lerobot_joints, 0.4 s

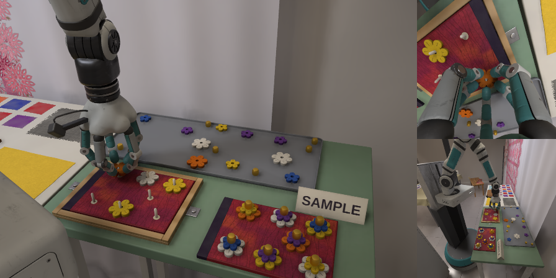R joints -29 29 128 0 24 0, 412 192 46, 0 -1 -100, 88 48 0, 29, tips 0 -22 145, 23 -7 146, 14 19 146, -13 18 146, -23 -7 146. Torso joints 696. Base. Camera 65 -366 491, 63 56 -53, 65 -76 -3
{"j1.pos": -28.6, "j2.pos": 28.7, "j3.pos": 127.8, "j4.pos": -0.4, "j5.pos": 23.7, "j6.pos": 0.5, "grip.pos": 18, "thumb_x.pos": 0.0, "thumb_y.pos": -21.8, "thumb_z.pos": 145.4, "index_x.pos": 23.0, "index_y.pos": -7.0, "index_z.pos": 145.9, "middle_x.pos": 13.9, "middle_y.pos": 19.0, "middle_z.pos": 145.7, "ring_x.pos": -13.2, "ring_y.pos": 17.9, "ring_z.pos": 146.0, "little_x.pos": -23.1, "little_y.pos": -7.2, "little_z.pos": 146.0, "t1.pos": 695.7, "forward.pos": 0.0, "left.pos": 0.0, "turn_left.pos": 0.0}

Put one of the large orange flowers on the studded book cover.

{"j1.pos": -28.6, "j2.pos": 30.1, "j3.pos": 127.5, "j4.pos": -0.4, "j5.pos": 22.5, "j6.pos": 0.5, "grip.pos": 9, "thumb_x.pos": 0.0, "thumb_y.pos": -20.4, "thumb_z.pos": 144.8, "index_x.pos": 18.6, "index_y.pos": -5.9, "index_z.pos": 144.0, "middle_x.pos": 12.0, "middle_y.pos": 16.8, "middle_z.pos": 144.0, "ring_x.pos": -10.6, "ring_y.pos": 14.5, "ring_z.pos": 144.1, "little_x.pos": -18.7, "little_y.pos": -6.1, "little_z.pos": 144.0, "t1.pos": 695.7, "forward.pos": -0.1, "left.pos": 0.0, "turn_left.pos": 0.0}
